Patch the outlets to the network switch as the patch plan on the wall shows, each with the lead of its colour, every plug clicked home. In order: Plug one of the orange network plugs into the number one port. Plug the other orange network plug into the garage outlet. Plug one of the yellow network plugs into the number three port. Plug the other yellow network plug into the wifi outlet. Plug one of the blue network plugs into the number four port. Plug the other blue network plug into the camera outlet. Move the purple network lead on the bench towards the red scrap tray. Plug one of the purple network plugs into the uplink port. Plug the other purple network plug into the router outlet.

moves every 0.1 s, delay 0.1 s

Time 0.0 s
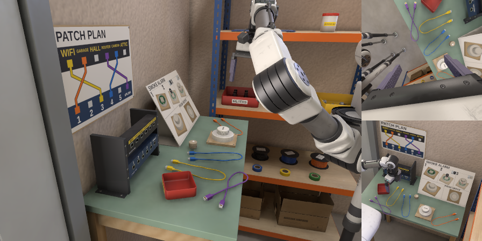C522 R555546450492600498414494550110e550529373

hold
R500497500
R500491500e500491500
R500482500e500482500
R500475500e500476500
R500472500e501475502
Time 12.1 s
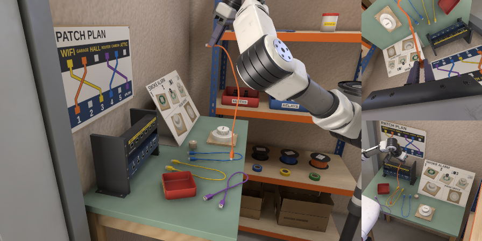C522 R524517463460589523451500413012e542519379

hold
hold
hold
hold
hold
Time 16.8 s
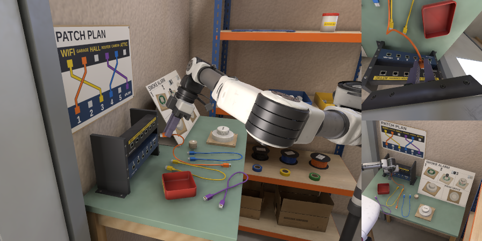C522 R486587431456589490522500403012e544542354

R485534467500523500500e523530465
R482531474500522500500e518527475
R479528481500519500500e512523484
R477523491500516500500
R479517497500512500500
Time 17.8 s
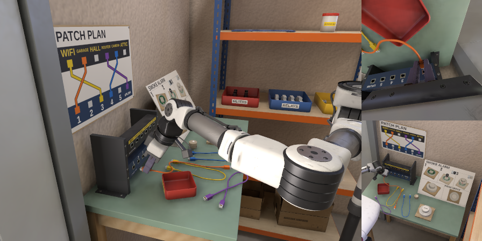C522 R472608416456589512474500404012e553560339

R495500502
R491499503500501500500
R490499503
R491500503
R493500502
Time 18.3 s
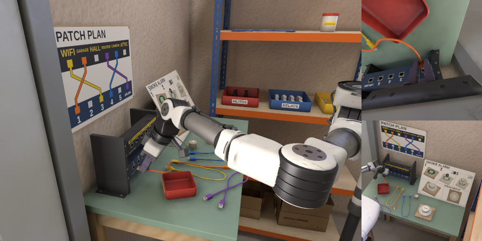C522 R468608417456589512473500404012e551561341

R494500502
R495500501
R495500502
R494500502
R494500502
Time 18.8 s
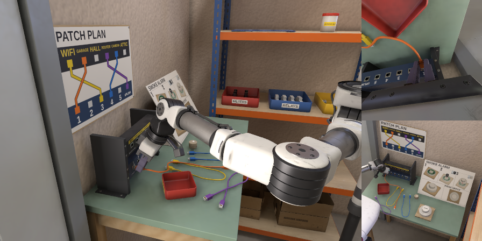C522 R466608418457589512473500404012e549561343

R494500502500500501500
Re499495502
R496500501
hold
hold
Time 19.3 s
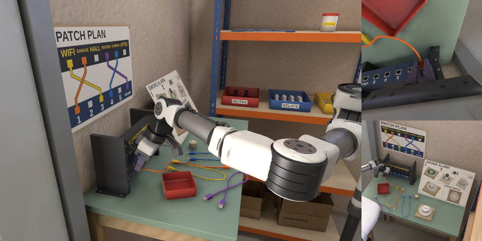C522 R465608418457589512473500404012e549560344

R493500502
R489500503
R490500503
hold
hold
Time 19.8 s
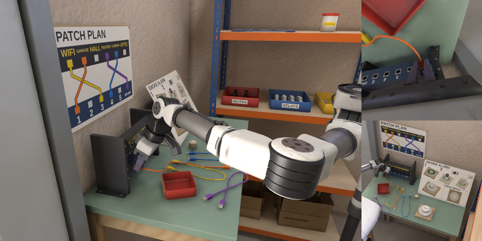C522 R464608418458590512473500404012e548560345

R494500501
R497500501
R500500500
R502500499
hold
hold
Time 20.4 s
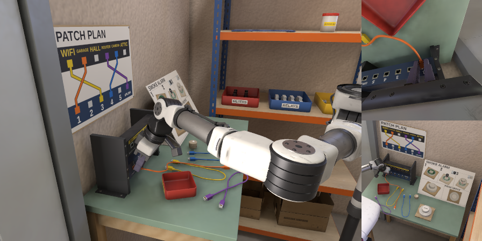C522 R464608418456589512473500404012e549560343

R502500499500500500512
hold
hold
hold
hold
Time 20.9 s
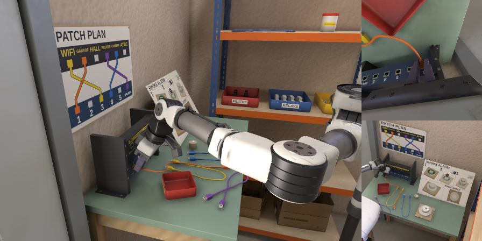C522 R464608418455589512473500404015e549560343

hold
R501498500
R506487499500504499500
R513476498500510500500
R520472501500518500500e513490487
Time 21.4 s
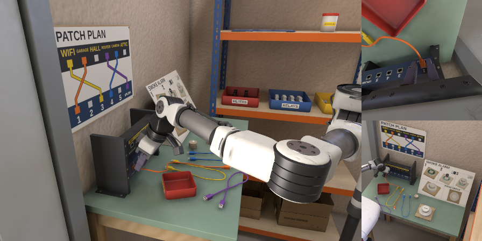C522 R467603418457589515467500406024e551559341

R526477506500525500500e513495487
R528488511500530500500e511502489
R528498514500532500500
R528503515500532499500
R528503515500532499500
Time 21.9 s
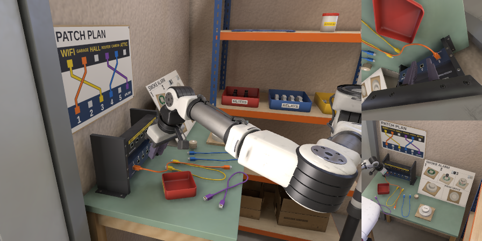C522 R481598423469589534426500433024e556561336

R529503515500532500500
R529503514500532500500e499511500
R529503514500532500500e497509503
R529504513500532500500e496510504
R529504513500532500500e494511506
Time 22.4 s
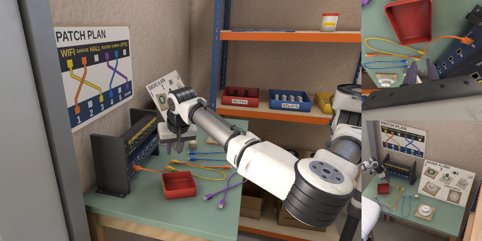C522 R494599430490589544403500478024e556566336

R529505512500532499500e492509508
R529505512500532499500
R528505512500532500500
R528506511500532500500
R528508510500532500500e488506515
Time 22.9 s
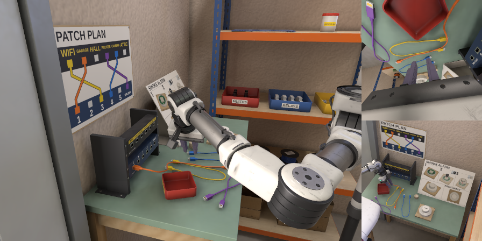C522 R510602437518589542408500539024e551572342

R528510510500532500500e489504514
R527510510500531500500
R527510509500531500500
R527509509499532500500
R527509508499532500500e486503521
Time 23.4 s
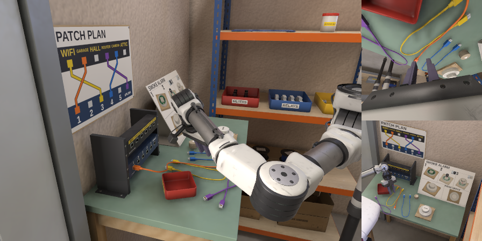C522 R522606441536589528438500578024e546575348

R526509508500532500500e487497519
R525510508500532500500e487485518
R525510508500532500500e487483519
R524509508500531500500e487477521
R521508507500528500500e489485520
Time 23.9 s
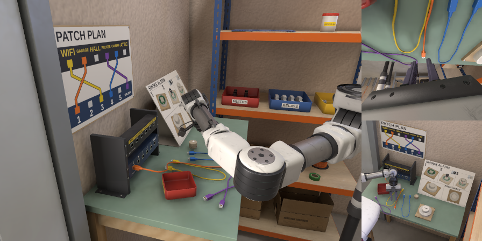C522 R535611446545589504490500600024e539571358

R513505504500518500500e493491513
R506502502e497500507
Re500502500
hold
R500503500
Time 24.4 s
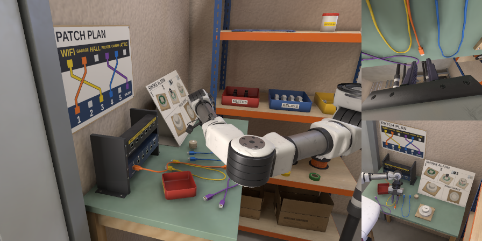C522 R540613447545589495511500599024e536567364

R501511500500498500500
R502521500500496500500
R503527500500496500500e503514495
R504526501500496500500e503513495
R503520500e502508497
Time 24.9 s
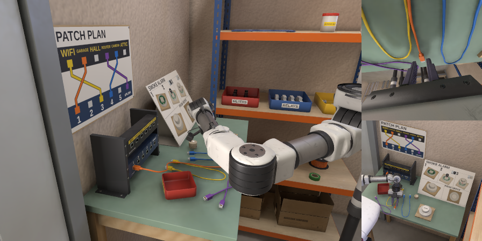C522 R541622447545589497507500600024e537572363

R501513500
R500507500
hold
hold
R500504500500500500476
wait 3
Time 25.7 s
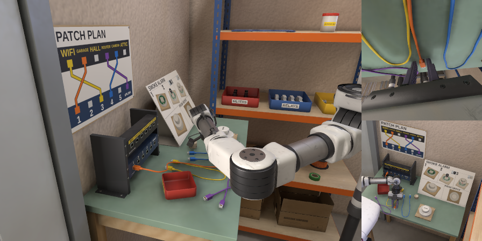C522 R542626447545589498505500600024e537574362

hold
hold
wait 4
R499488500500497500500
R497472500500492500500
R488457499500484500500e504479489
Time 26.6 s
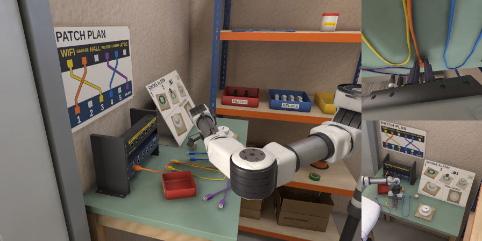C522 R541623448545589499502500600012e537572361

R479452498500478500500
R471451497500472500500
R468454496500470499500e510474483
R467455494500469499500e510473485
R467456494500469500500e511473486
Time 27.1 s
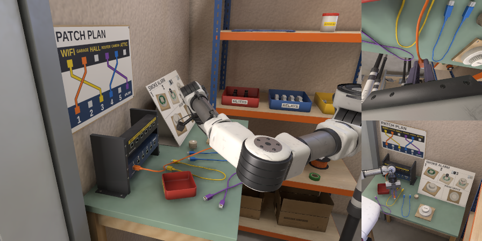C522 R529599446542589518460500592012e541559354

R469460493500469500500e512477486
R470463491500470500500e513477486
R472467489500470500500e515478485
R474471488500469501500e516479485
R475475487500469500500e518480484
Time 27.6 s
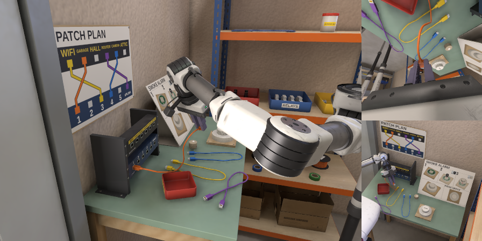C522 R514580441527589537418501558012e548548347

R476479486500469500500
R478485487500469500500
R479490489500469500500e517484488
R479497491500470500500e516483490
R480502492500470500500e515483492
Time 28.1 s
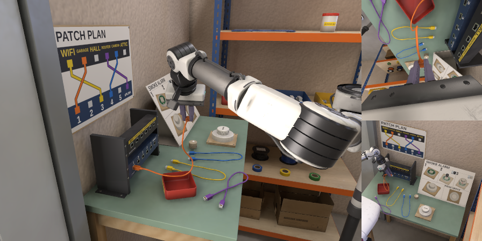C522 R503572435506589545401500512012e555541341

R480507493500469501500e514484494
R481510493500469501500e509492496
R482512494500469500500e505498497
R482512494500469500500e503497499
R482512494500469500500e499499501
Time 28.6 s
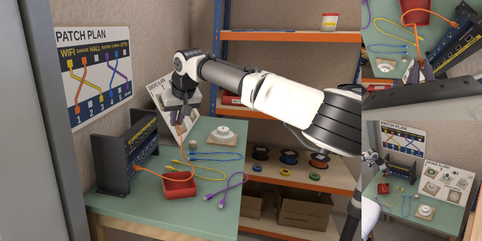C522 R493576431479589540411500454012e561535339

R482512493500469500500e497498503
R482512493500469500500e493503505
R482513493500469500500e492500508
R479515493500471500500e487507510
R476515493500473500500e484508512
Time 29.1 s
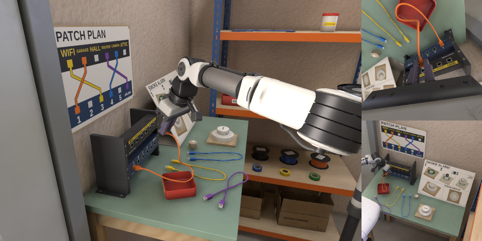C522 R483582427461589524448500415012e558536341

R475516494500479500500e484508513
R477513496500485500500e488502512
R486509498500492500500
hold
hold
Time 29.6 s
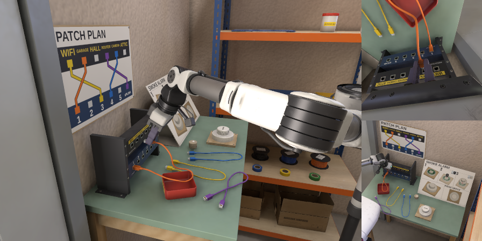C522 R473588425457589512474500404012e552538346

hold
hold
R495500502
R490500503
R489501504
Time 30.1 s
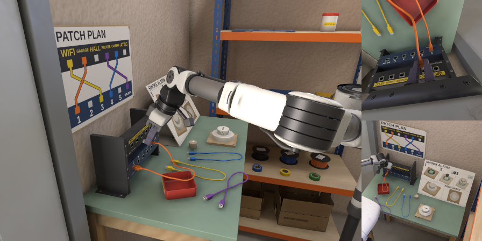C522 R472588425456589512473500404012e552538346

R491501503
R493500502
R494499501
R495500502
R495500502
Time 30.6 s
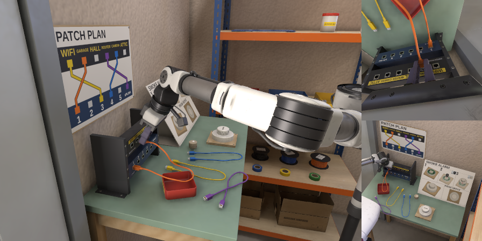C522 R468588426457589512473500404012e549539349

R493500502
R491500502
R491500503500500501500
R490501503
hold
